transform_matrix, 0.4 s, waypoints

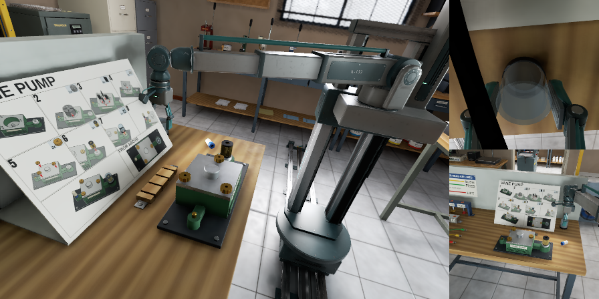R 403 -775 44, 0 0 -100, -5 -100 0, 51. Base. Camera 1087 -390 411, -85 -17 -51, -26 96 12
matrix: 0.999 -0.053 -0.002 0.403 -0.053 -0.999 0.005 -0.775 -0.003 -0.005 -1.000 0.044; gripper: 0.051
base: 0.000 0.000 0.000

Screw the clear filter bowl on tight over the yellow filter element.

matrix: 0.965 0.264 -0.004 0.398 0.264 -0.965 0.004 -0.730 -0.003 -0.005 -1.000 0.083; gripper: 0.049
